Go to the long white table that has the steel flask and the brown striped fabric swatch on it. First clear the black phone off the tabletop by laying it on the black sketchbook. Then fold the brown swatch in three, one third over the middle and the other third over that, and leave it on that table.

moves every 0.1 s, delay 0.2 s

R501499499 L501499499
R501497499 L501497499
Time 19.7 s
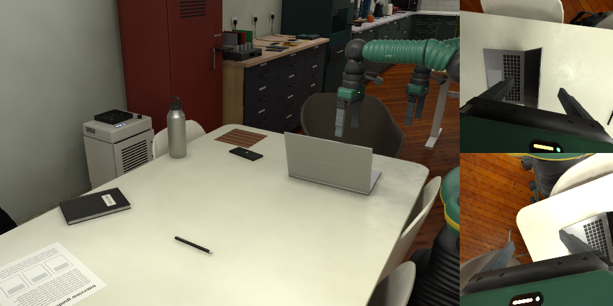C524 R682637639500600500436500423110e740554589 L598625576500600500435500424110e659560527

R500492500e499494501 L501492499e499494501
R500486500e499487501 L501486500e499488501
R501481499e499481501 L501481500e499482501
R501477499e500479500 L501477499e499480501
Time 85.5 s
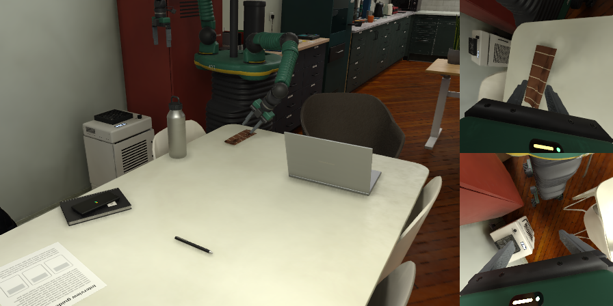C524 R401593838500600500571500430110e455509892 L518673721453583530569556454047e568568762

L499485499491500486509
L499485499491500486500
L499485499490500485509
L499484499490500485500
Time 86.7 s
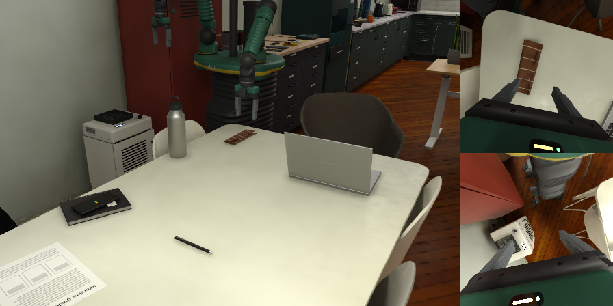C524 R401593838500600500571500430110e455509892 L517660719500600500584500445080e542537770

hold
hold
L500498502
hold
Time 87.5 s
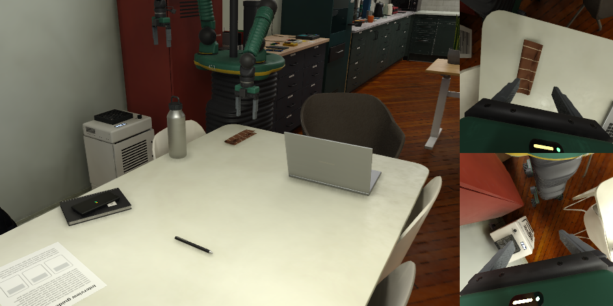C524 R401593838500600500571500430110e455509892 L517660719500600500584500445080e542536770

done
